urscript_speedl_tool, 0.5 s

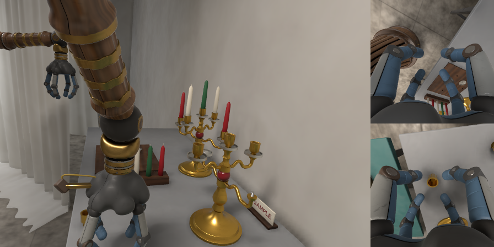R -114 398 434, 0 100 0, 51 0 86, 67, tips 0 -44 178, 44 0 179, 0 43 178, -43 0 179. L -629 209 1193, 0 100 0, -5 0 100, 59, tips 0 40 179, 39 0 179, 0 -39 179, -39 0 179. Camera 468, 3 24 97, 99 -11 0

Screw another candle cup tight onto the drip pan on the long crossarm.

speedl(in_tool([0.002, 0.003, 0.054, 0.00, 0.00, 0.00]), a=5) # right
rq_move(196) # right
set_thumb([0.000, 0.024, 0.000]) # right
set_index([-0.024, 0.000, 0.000]) # right
set_middle([0.000, -0.024, 0.000]) # right
set_ring([0.022, 0.000, 0.000]) # right
speedl(in_tool([0.001, 0.000, 0.000, 0.00, 0.00, 0.00]), a=5) # left
rq_move(178) # left
set_thumb([0.000, 0.000, 0.000]) # left
set_index([0.000, 0.000, 0.000]) # left
set_middle([0.000, 0.000, 0.000]) # left
set_ring([0.000, 0.000, 0.000]) # left
